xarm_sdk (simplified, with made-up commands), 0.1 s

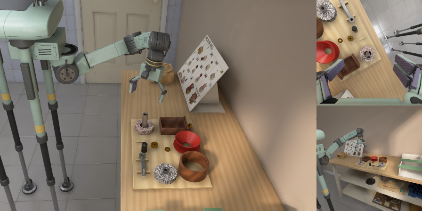R 597 -261 1051, -14 -6 -99, -86 50 9, 120. Base. Camera 487 -1272 1710, 13 81 -57, 99 -10 8
arm.set_servo_cartesian([597.1, -261.2, 1051.4, 174.6, -7.2, -119.6])
arm.set_gripper_position(849)
base.move(0.0, 0.0, 0.0)

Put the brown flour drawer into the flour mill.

arm.set_servo_cartesian([651.9, -280.2, 1034.4, 171.8, -4.9, -92.9])
arm.set_gripper_position(850)
base.move(0.0, -0.2, 0.0)
